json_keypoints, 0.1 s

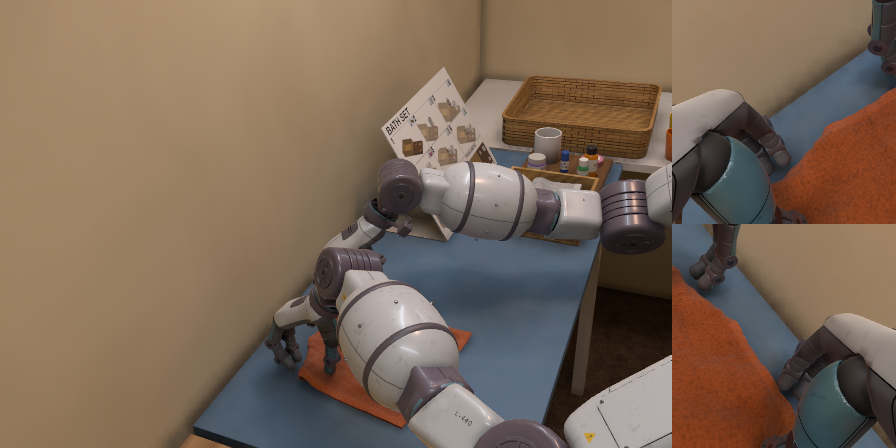R 850 -124 834, -5 -1 -100, 91 41 -5, 53, tips 21 21 153, 30 94 155, 6 94 155. L 846 80 835, -5 1 -100, -100 9 5, 53, tips 22 -22 154, 30 -94 155, 6 -95 155. Camera 343 943 1693, 38 -77 -50, -91 -40 -8
{"right": {"points": [856.4, -122.8, 954.0, 816.9, -139.0, 836.1, 883.2, -109.2, 832.3], "thumb": [21.0, 21.2, 153.3], "index": [29.7, 94.3, 154.7], "middle": [5.7, 94.4, 154.5]}, "left": {"points": [851.8, 78.7, 954.4, 809.9, 83.2, 836.3, 882.2, 76.9, 832.8], "thumb": [21.5, -21.5, 153.6], "index": [29.7, -94.4, 154.7], "middle": [5.6, -94.6, 154.6]}}

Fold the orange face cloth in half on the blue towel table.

{"right": {"points": [847.6, -123.4, 974.1, 810.4, -137.1, 855.2, 878.0, -110.9, 853.1], "thumb": [21.2, 21.3, 153.4], "index": [29.8, 94.9, 154.6], "middle": [5.9, 93.8, 154.6]}, "left": {"points": [847.1, 78.8, 970.5, 807.5, 82.8, 851.6, 879.9, 76.5, 849.5], "thumb": [21.5, -20.9, 153.7], "index": [29.8, -94.5, 154.7], "middle": [5.5, -94.4, 154.5]}}
